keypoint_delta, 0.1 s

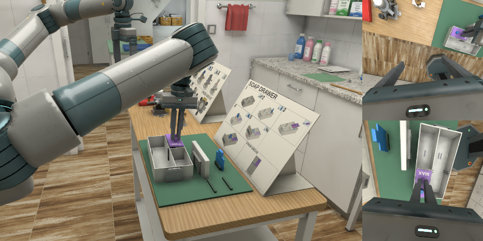R -15 475 965, -8 100 -6, -97 -9 -21, 11. L -221 262 1138, 0 100 0, 60 0 -80, 128. Camera 565, 1 39 92, 100 -1 0

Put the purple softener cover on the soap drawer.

R501501502490499497510501502 L500500500500500500500500500
